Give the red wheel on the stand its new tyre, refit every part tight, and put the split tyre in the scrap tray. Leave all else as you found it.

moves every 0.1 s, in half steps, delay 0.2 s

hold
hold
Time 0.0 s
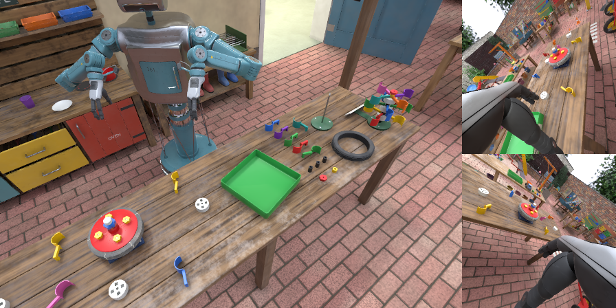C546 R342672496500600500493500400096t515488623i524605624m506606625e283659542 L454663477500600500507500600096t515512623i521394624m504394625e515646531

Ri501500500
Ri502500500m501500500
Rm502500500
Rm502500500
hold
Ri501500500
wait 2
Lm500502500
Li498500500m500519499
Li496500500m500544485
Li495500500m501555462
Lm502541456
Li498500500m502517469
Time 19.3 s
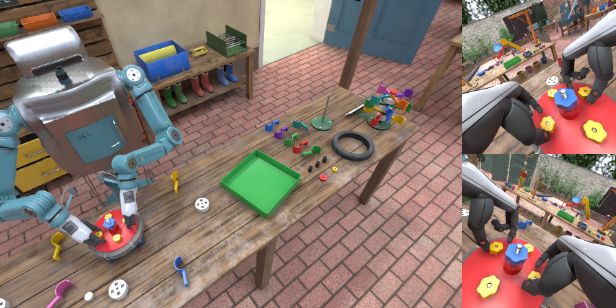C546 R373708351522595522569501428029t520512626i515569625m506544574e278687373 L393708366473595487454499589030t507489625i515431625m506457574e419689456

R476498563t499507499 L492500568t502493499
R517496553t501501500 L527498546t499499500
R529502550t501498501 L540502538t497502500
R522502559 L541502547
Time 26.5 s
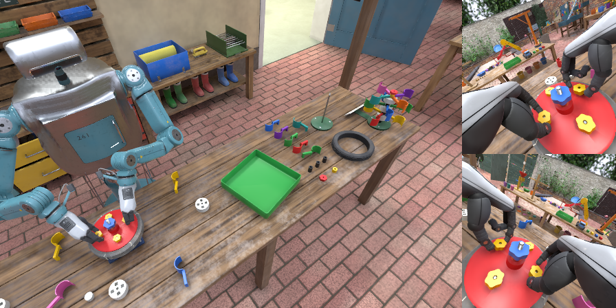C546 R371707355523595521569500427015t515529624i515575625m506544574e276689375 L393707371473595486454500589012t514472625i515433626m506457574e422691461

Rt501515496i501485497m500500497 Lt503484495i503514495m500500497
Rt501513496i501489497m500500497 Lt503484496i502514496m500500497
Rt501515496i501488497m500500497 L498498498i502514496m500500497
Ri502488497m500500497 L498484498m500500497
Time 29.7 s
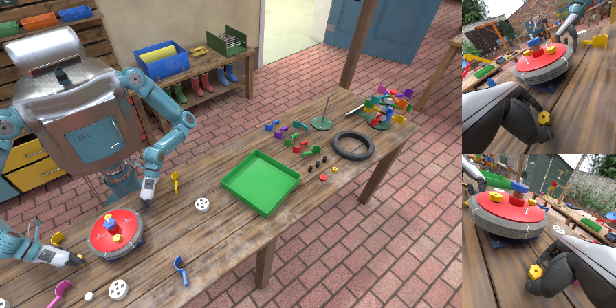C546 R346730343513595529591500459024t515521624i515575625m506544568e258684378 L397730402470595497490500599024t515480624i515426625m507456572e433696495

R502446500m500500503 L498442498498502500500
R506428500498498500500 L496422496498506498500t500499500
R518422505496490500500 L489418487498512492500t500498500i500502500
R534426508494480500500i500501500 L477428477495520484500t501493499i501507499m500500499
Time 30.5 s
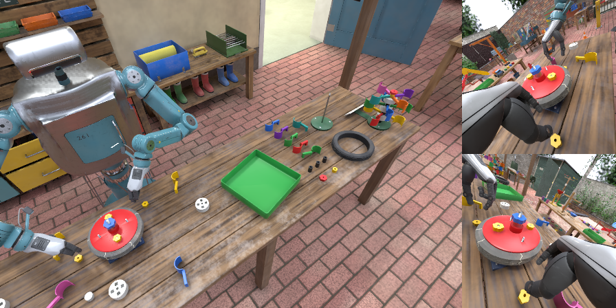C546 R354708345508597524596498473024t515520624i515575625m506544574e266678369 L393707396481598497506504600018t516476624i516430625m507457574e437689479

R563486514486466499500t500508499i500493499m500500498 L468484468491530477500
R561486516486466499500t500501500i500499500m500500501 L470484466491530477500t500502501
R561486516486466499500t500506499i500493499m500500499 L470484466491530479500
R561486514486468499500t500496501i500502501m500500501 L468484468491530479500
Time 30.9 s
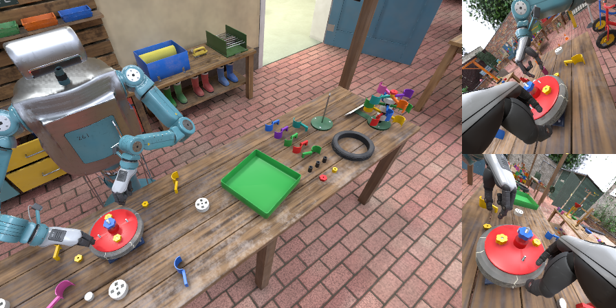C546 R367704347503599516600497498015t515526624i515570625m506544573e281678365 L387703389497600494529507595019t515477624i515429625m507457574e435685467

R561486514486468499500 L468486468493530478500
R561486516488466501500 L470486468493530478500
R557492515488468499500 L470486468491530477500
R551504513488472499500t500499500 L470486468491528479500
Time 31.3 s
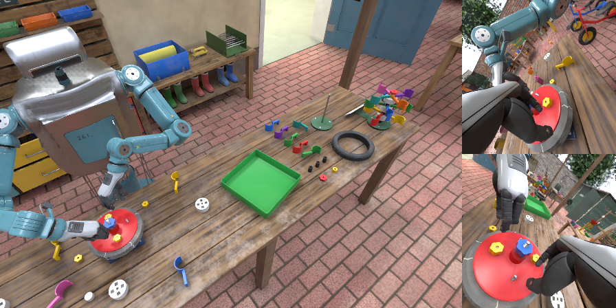C546 R380701350501600507597498523018t515524625i516571626m506544574e296675362 L381700382511599488550505586020t515478625i516429625m507457574e432680457

R536518508492482500500 L472498472493526482500
R516528503t500501500i500498500 L477518477493522484500
R502530502 L485534485495516490500
R498526500500500500500 L492540494t500498500i499499501
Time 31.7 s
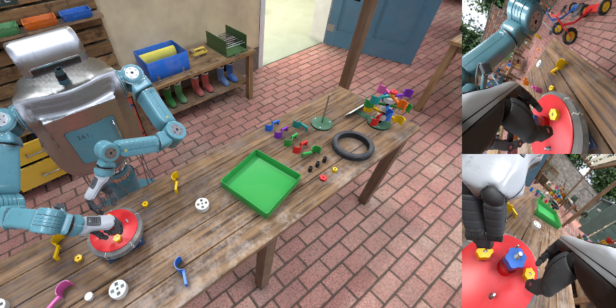C546 R389703352500600500592500539019t515523625i516571626m506544574e304674363 L375699375522595479567501574020t515478625i516429625m507457574e429676450

R500518500 L498536498t500497499i500499500
L502530500500500500500t500493498i500505499m500500499
L502518500t500499500i500503500m499500500
L500508500t500496499i500505499m500500499
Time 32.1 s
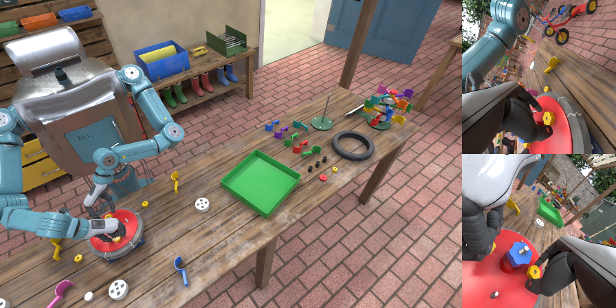C546 R389708352500600500592500539018t515524625i516569626m506544574e304676364 L374706374524594476571500571018t515476624i515428625m507457574e428679452

Lt501491498i501509498m500500497
Lt500502500i500499500m500500501
Lt500505501
R508500500 L506500506t500506501
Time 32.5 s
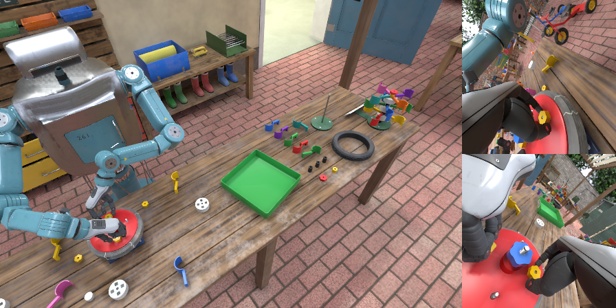C546 R389708352500600500592500539018t515524625i516569626m506544574e304676364 L374708374524594476571500571011t515471623i515433624m506457572e428679452

R522500503 L515500511t500503501
R538500498 L533500512t500501500
R553500489 L554500507t500499500i500503500
R522500475t499507499 L533502482i500508500
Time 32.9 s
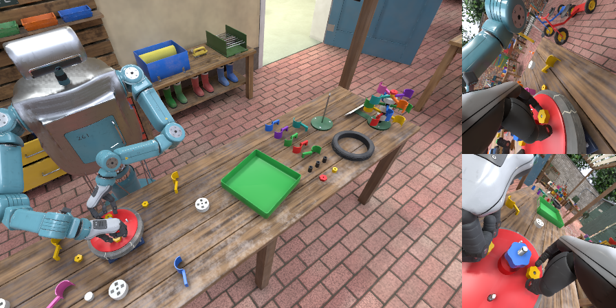C546 R392708352499600500592500539021t516520625i516569626m506544574e308675364 L375708375524594476571500570020t515477624i515426626m506457575e430679454

R460500468t500510499 L479502451i501514499
R427498482t501506499 L440498458i501509499
R447500519t500501500 L444498499i500501499e473498478
R467500542 L454500525i500498500
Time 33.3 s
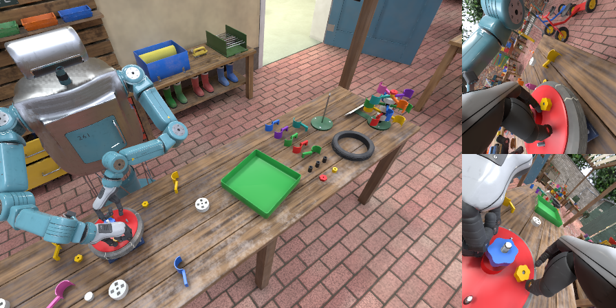C546 R391708347499600500592501539017t515525625i516569626m506544574e305674363 L377708369524594476571500571016t515476624i515432625m506457575e426678450

R455502545 L441498520t505496500
R476500535t500499500i502490499 L460498528t507492500
R540502532i501488498 L515498551t507485499
R575502519i500496499 L562502542
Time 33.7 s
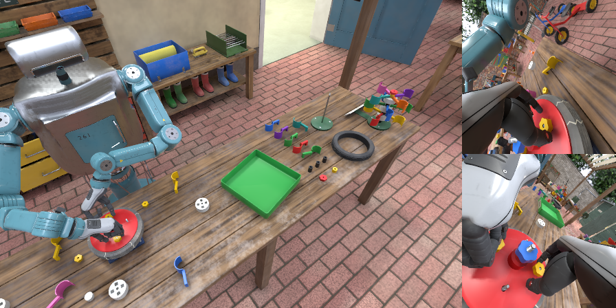C546 R382708354500600500592500539019t515525625i515575626m506544574e297678364 L367708373524594476571500571028t513487625i515431625m506457575e423679449

R555498483i499501500 L560500502t500499499
R533498458 L546498475t499502500
R545500457 L561500478
R524500463t493507499 L542502470t499501500i499507499
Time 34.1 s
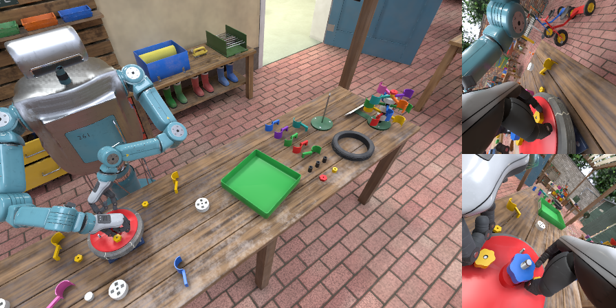C546 R392708353499600501592501539023t522518625i515569625m506544574e308675365 L375707377523594476572500570019t516475624i516425626m506457575e430679455

R464500468t494513498 L485502449i500514499
R427498482t498507499 L438498458t499500500i500509499
R445500517t500501500 L440498498i500502500
R465500542 L454502525i500499500
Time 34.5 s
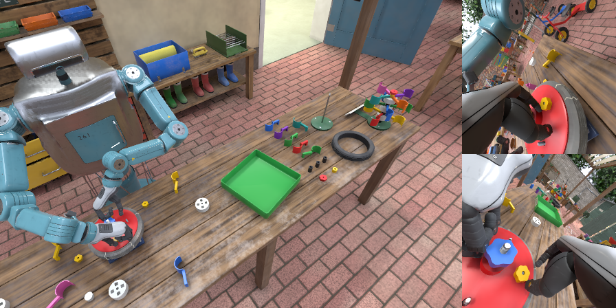C546 R389708347500600500592500539015t513526624i515569625m506544574e305674364 L375708369524594476571500571016t515476624i515432625m506457575e427677449

R455502545t502498500 L443500521t504496500i500498500
R476502535t501499500i502490499 L460498528t508493500
R538502532i502488499 L515498551t509485499
R573500516i501495499 L562502542t504490499
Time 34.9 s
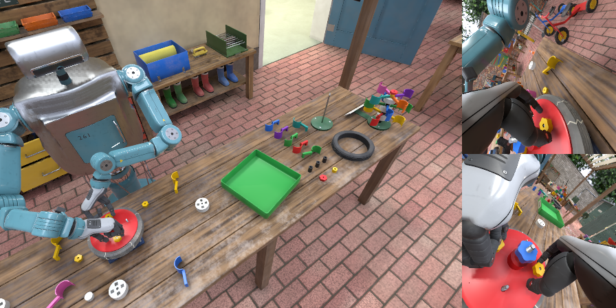C546 R382708354500600500592500539020t515525624i514576626m506544574e297678365 L367708373524594476571500571028t512487625i515431625m506457575e423679449

R555498483i500500501 L558500502t500498500
R532498460i499502500 L546500475t498501500
R545500459 L561500478t498502500
R524500463 L542502472i499507499
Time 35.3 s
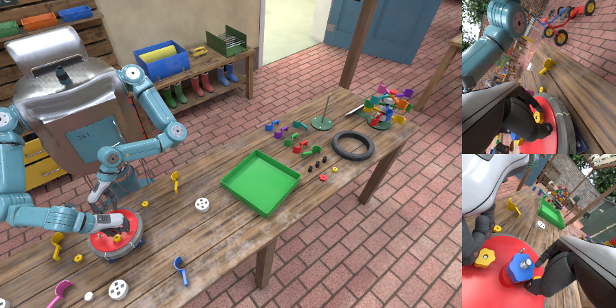C546 R392708354499600501592501539022t522519625i515569626m506544574e308676365 L375707377523594475572500570019t517474624i516425626m506457575e430679455

R464500466t493513498 L483502449i500514499e469484456
R427500482t497510499 L438498458i500509499
R445500517t500502500e440514494 L442498498i500501500
R467500542 L454502525
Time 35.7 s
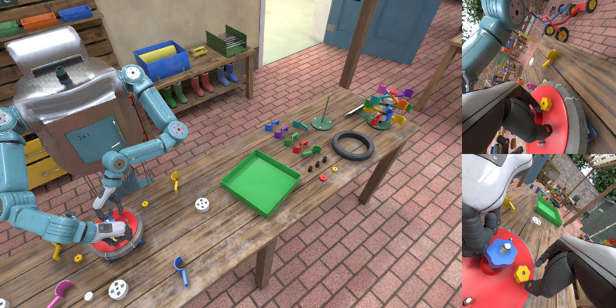C546 R389708347500600500592500539015t513526624i515569625m506544574e305674364 L375707369524594476571500571016t515476624i515433625m506457575e427676449

R455502545t502498501i502495500 L443500521t505495500i500498500
R476500537t501498500i502490499 L460498528t507492500
R538502534i502488499 L515498551t508485499i500499500
R573502516i500495499 L562502542t503490499
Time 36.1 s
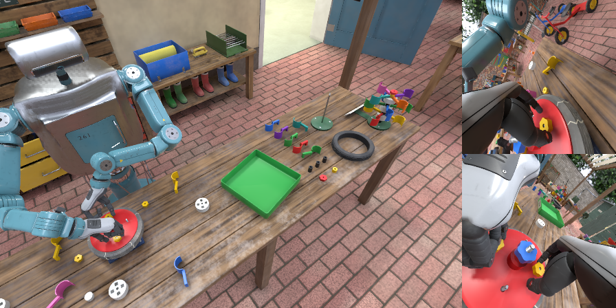C546 R382707354500600500592500539019t515525625i515575626m506544574e297677364 L367708373524594476571500571028t512487625i515431625m506457575e424679449

R553500481i500501500 L558500502t500498500
R533498458 L545500477t498502500
R545500459t495503500 L561500478i499503500
R524500463t493507499 L542502470i499508499
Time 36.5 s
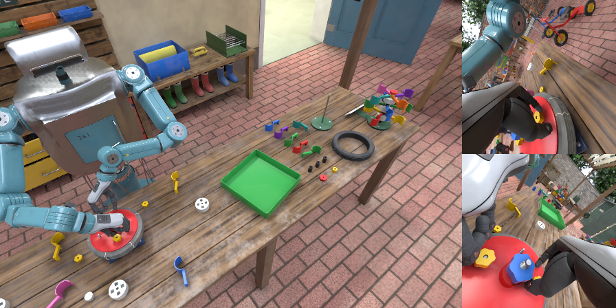C546 R392708355499600501592501539020t521521625i516568625m506544574e308675365 L374707378523594476572500570017t517474624i516427626m506457575e431678454

R464498466t495512498 L483502449i500514499
R427498482t498508499 L438498458i501509499
R445502519t500501500 L440498498i500501500
R467500542 L454500525i500498500
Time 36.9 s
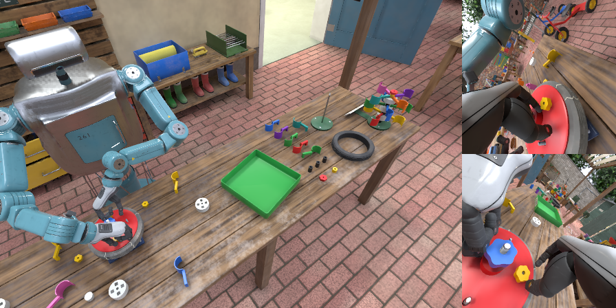C546 R391707347499600500592501539016t514525624i516569625m506544574e305674363 L377707369524594476571500571017t515476624i515432625m506457575e427677449

R455500545t502498501 L443500521t505495500
R476500535i502490499 L460498528t508492500
R538502534t501499500i501488499 L515498551t508485499
R573502518i500496500 L562502542t503490499
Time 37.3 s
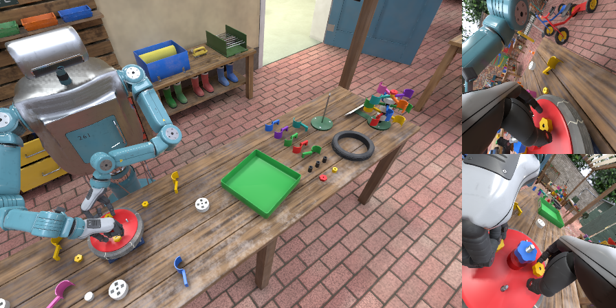C546 R382707354500600500592500539019t515525624i515575626m506544574e297678364 L367707373524594476571500571028t513487625i515431625m506457575e423679449

R555500481i500501500 L558500502t499499500
R533500458 L546500475
R545500459t495503500 L561500478
R524500463t493506499i499501500 L542502470i499508499
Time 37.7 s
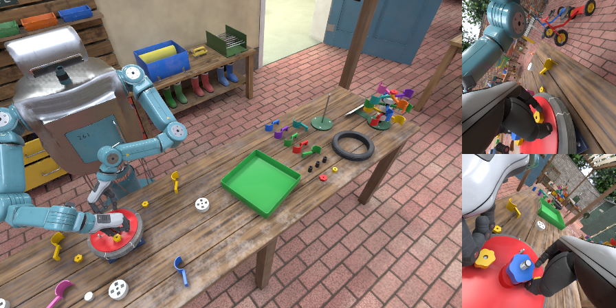C546 R392707354499600501592501539022t523519625i516568625m506544574e308675365 L375707377523594475572500570019t516474624i516424626m506457575e430679454

R464500466t493513498 L483502449i500514499e469484456
R427498482t497509498 L438498458
R445500517t499502500 L442498500i500501500
R467500542t501499500 L454500525i500499500
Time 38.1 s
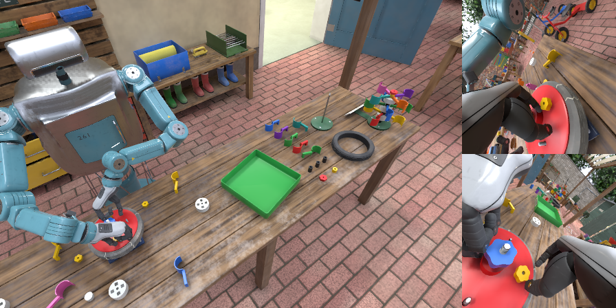C546 R391707347499600500592501539017t514525624i515569625m506544574e305674363 L377707369524594476571500571016t516475625i515432625m506457575e427676449

R455502545t502498501i502495500 L441500520i500498500
R474502534i502490499 L460498528t507492499
R540502532i501490499 L517498551t507485498
R575502519i500497499 L564502542t502493499
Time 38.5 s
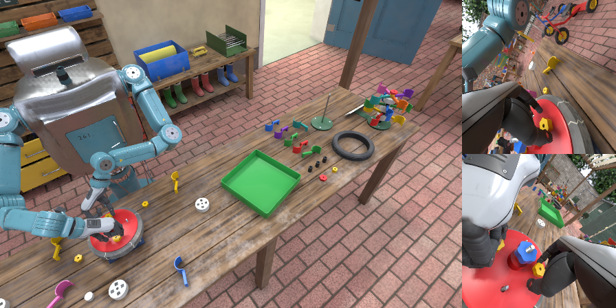C546 R382707354500600500592500539018t515525624i515573626m506544574e297678364 L366707373524594476571500571026t514485625i515431625m506457575e424678448

R555498483i499501500 L558500502t499500500
R533498458 L544500475
R543500457 L559502478
R524502465t493507499i500501500 L540504472i500508499
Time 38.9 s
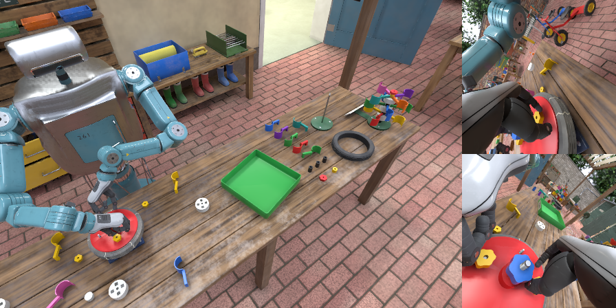C546 R392707355499600501592501539020t522521625i515568625m506544574e308675365 L374707377523594475571501570018t516474624i515426626m506457575e431678454

R460500468t498510498 L479502451i501511499
R423498481t499504499 L436498458i501505499
R445500517t501500500 L440500500i500501500
R469500542 L454500525i500498500
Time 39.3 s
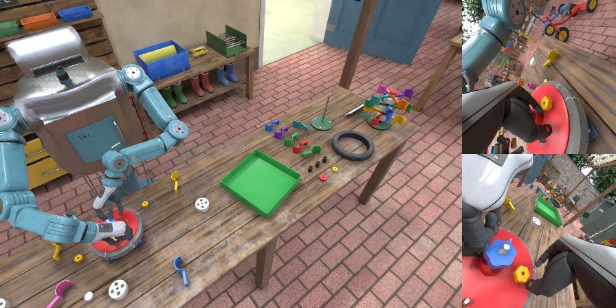C546 R391707347499600500592500539016t514525624i515569625m506544574e305674363 L377707369524594476571500571016t515475624i515432625m506457575e427676449

R455502543 L443500521
R476502531i502492499 L464500526t506493500
R540502532i501492499 L521500549t504488499
R577500521i500497500 L564502542t501495499
